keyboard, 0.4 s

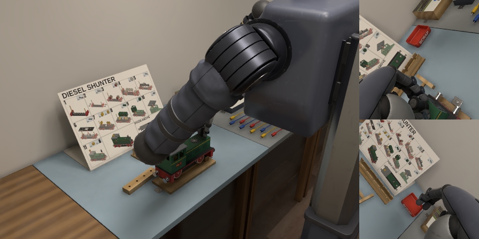R 183 442 1260, 0 100 0, -93 0 37, 78, tips 15 0 124, 24 93 126, 7 93 126, -10 40 66, -21 39 59. L 86 642 1085, 0 100 0, 37 0 -93, 12, tips 16 -32 124, 24 -58 125, 6 -60 125, -10 -40 64, -21 -39 58. Base. Camera 774, 0 48 88, 100 0 0

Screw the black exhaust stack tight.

L> a2 r2 w1 i1 e31 x12 thumb 0 -1 0 index 0 1 0 middle -1 1 -1 ring 0 0 -3 little 0 -1 -3
